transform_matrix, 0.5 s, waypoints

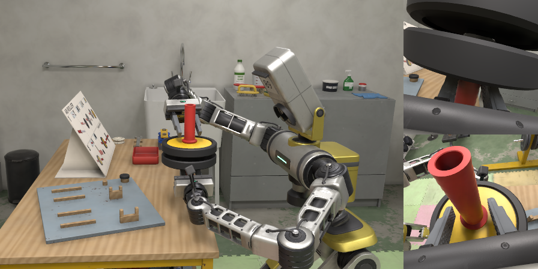R 423 -8 267, -7 84 -54, 100 8 0, 53. L 423 0 153, -7 -96 26, -100 7 0, 33. Base. Camera 711 1316 618, -23 -94 -26, -97 23 2
right matrix: -0.041 0.997 -0.066 0.423 0.542 0.077 0.837 -0.008 0.839 -0.002 -0.544 0.267; gripper: 0.053
left matrix: 0.019 -0.998 -0.065 0.423 0.261 0.068 -0.963 0.000 0.965 0.001 0.261 0.153; gripper: 0.033
base: 0.000 0.000 0.000

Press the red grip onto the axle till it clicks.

right matrix: -0.035 0.997 -0.071 0.424 0.545 0.078 0.835 -0.021 0.838 -0.009 -0.546 0.276; gripper: 0.056
left matrix: 0.019 -0.998 -0.062 0.423 0.259 0.064 -0.964 0.000 0.966 0.002 0.259 0.154; gripper: 0.001
base: 0.000 0.000 0.001
